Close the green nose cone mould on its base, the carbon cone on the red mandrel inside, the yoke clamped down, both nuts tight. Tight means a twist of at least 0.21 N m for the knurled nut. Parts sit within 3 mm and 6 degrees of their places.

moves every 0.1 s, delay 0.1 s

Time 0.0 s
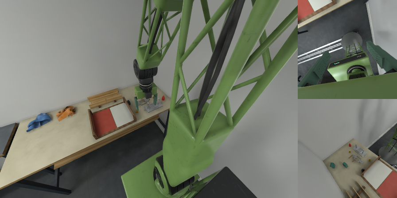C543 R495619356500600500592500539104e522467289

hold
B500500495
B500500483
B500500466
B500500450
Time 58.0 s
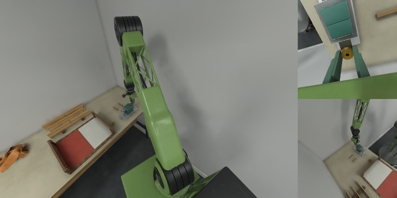C543 R455699443500600500434500575029e473530401

R500500500500540500500
R501500500500540500500
R501500500500541500500
R501500500500541500500
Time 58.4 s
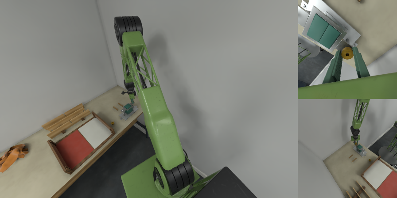C543 R455699443500600500488500599029e473530401

R500500500500540500500
R501500499500540500500
R501500499500541500500
R501500499500541500500
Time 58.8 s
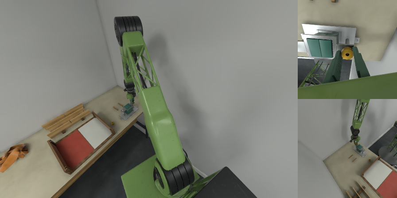C544 R455699443500600500547500588029e473530401

R501500499500540500500
R501500499500540500500
R501500499500540500500
R500500499500541500500
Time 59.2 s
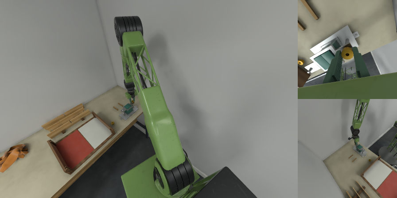C543 R455699443500600500588500547029e473530401

R500500499500541500500
R500500499500540500500
R500500499500540500500
R500500499500541500500
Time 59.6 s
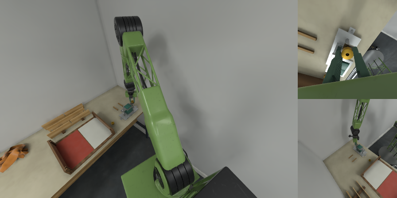C543 R455699443500600500599500488029e473530401

R500500499500541500500
R500500499500540500500
R500500499500540500500
R500500499500540500500
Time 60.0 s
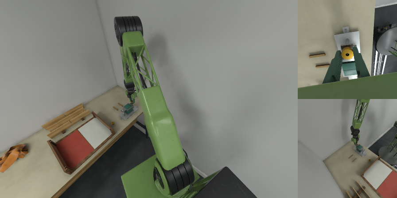C543 R455699443500600500575500434029e473530401

R500500499500541500500
R499500499500541500500
R499500499500540500500
R499500499500540500500
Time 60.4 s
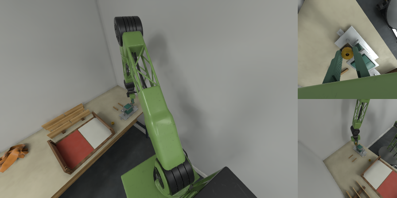C543 R455700443500600500531500405029e473530401

R499500499500540500500
R499500500500540500500
R499500500500541500500
R499500500500541500500
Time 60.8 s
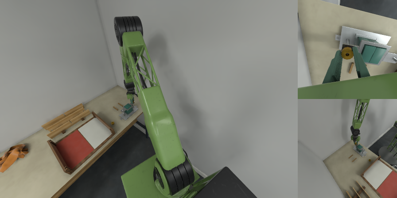C543 R455700443500600500472500404029e473530402

R499500500500540500500
R499500500500536500515
R499500500500524500509
R499500500500511500500
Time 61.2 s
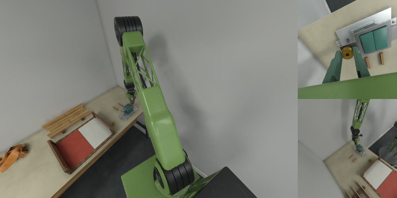C543 R455700443500600500424500435038e473530401

R500500500500500500500
R500500500500491500500
R500500500500476500500
R500500500500464500500
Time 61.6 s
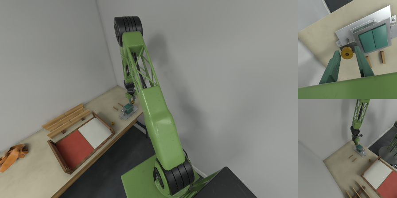C543 R455700443500600500434500425038e473530401

R500500500500459500500
R500500500500458500500
R500500500500458500500
R500500500500458500500
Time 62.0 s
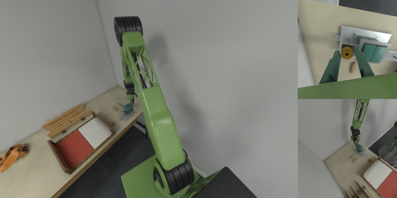C543 R455700443500600500490500400038e473530401

R500500500500459500500
R500500500500459500500
R500500500500458500500
R500500500499458500500
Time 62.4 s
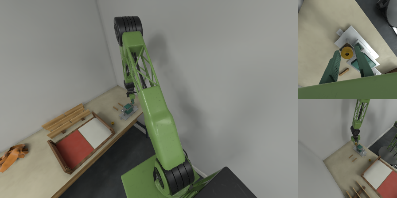C543 R455700443500600500543500410038e473530401

R500500500499459500500
R500500500500459500500
R500500500500458500500
R500500500500458500500
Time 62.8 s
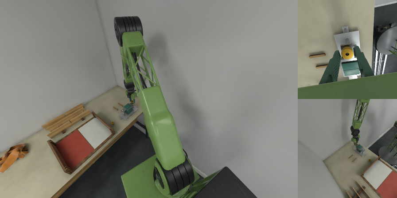C543 R455700443500600500591500459038e473530402

R500500500500459500500
R501500500500459500500
R500500500500458500500
R500500500500458500500
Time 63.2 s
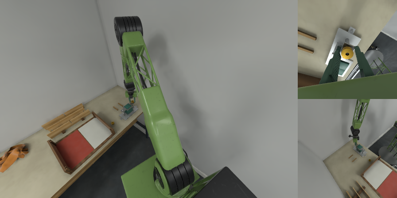C543 R455700443500600500598500519038e473530402

R500500500500459500500
R500500500500459500500
R500500500500458500500
R500500500500458500500
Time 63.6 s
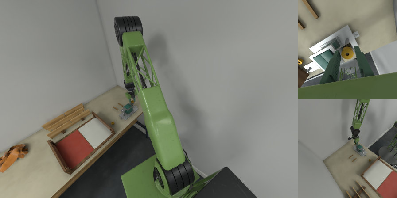C543 R455700443500600500569500573038e473530401

R500500500500459500500
R500500500500459500500
R500500500500458500500
R500500500500458500500
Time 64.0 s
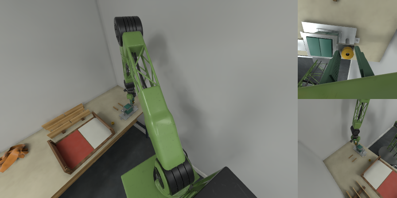C543 R455700443500600500513500599038e473530402

R500500500500459500500
R500500500500459500500
R500500500500458500500
R500500500500458500500
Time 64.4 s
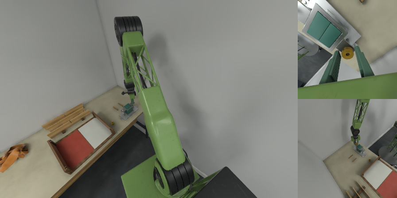C543 R455700443500600500453500588038e473530402

R500500500500459500500
R500500500500459500500
R500500500500458500500
R500500500500458500500
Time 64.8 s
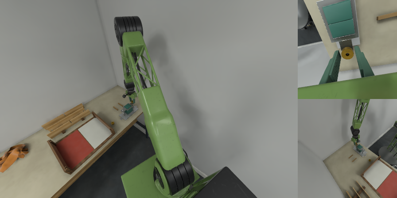C543 R455700443500600500414500552038e473530402

R500500500500459500500
R500500500500460500483
R500500500500470500500
R500500500500483500500
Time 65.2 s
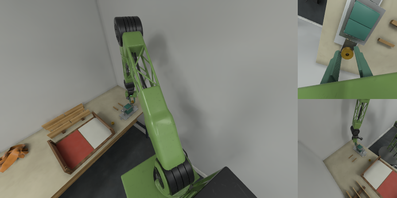C543 R455700443500600500400500491029e473530402

R500500500500493500500
hold
hold
R500500500500517500490
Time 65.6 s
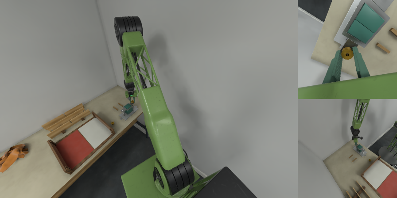C543 R455700443500600500401500485029e473530402

R500500500500533500500
R500500500500540500500
R500500500500541500500
R500500500500541500500
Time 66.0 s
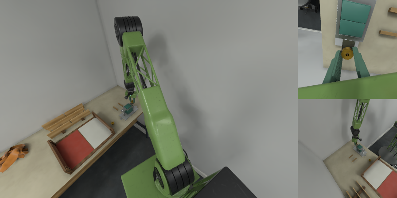C543 R455700443500600500408500538028e473530402

R500500500500540500500
R500500500500540500500
R500500500500540500500
R500500500500541500500
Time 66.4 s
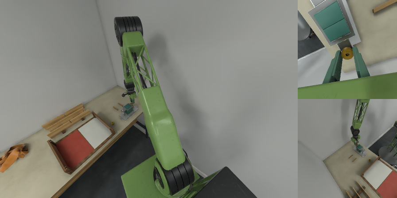C543 R455700443500600500445500584028e473530402

R500500500500541500500
R500500500500540500500
R501500500500540500500
R501500500500541500500
